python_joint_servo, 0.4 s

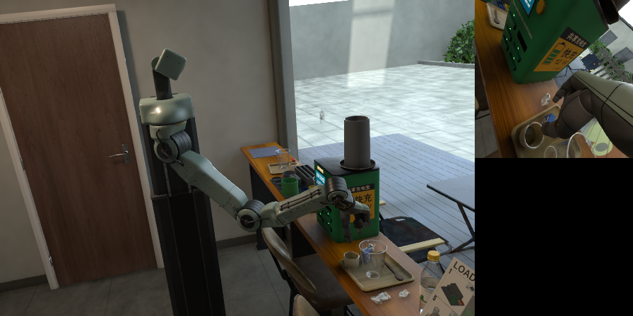R joints -54 43 76 34 -98 -60, 371 609 118, 5 5 -100, -57 82 1, 35, tips 20 19 149, 20 93 150, 7 52 89, -13 48 80. Torso joints 672. Base. Camera 1569 -16 881, -94 17 -31, 21 97 -11
arm.servo_j([-0.948, 0.754, 1.318, 0.596, -1.718, -1.049])
arm.gripper.move(0.035)
arm.move_thumb(0.020, 0.019, 0.149)
arm.move_index(0.020, 0.093, 0.150)
arm.move_middle(0.007, 0.052, 0.089)
arm.move_ring(-0.013, 0.048, 0.080)
torso.move(0.672)
base.move(0.000, 0.000, 0.000)

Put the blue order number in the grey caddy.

arm.servo_j([-0.945, 0.836, 1.061, 0.581, -1.578, -1.173])
arm.gripper.move(0.034)
